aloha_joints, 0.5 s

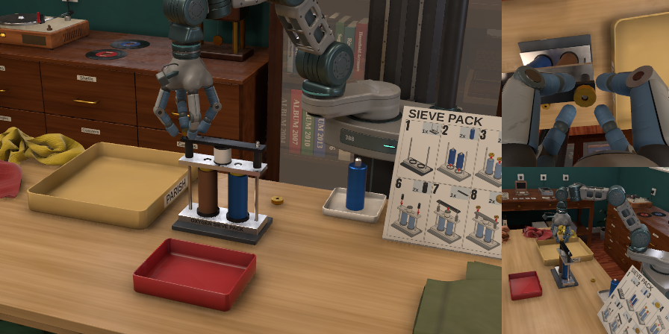R joints 32 -17 29 72 0 79 115, 632 -209 230, 0 0 -100, -65 -76 0, 43, tips 0 -31 157, 31 0 157, 0 31 157, -31 0 158. Torso joints 588. Base. Camera 1859 668 777, -79 -46 -39, -51 86 1
[0.562, -0.288, 0.515, 1.248, -0.007, 1.381, 2.011, 0.27, 0.000, -0.031, 0.157, 0.031, 0.000, 0.157, 0.000, 0.031, 0.157, -0.031, 0.000, 0.158, 0.588, 0.000, 0.000, 0.000]

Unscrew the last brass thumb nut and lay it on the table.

[0.496, -0.196, 0.504, 1.270, -0.017, 1.368, 2.633, 0.27, 0.000, -0.031, 0.157, 0.031, 0.000, 0.157, 0.000, 0.031, 0.157, -0.031, 0.000, 0.158, 0.588, 0.000, 0.000, 0.000]
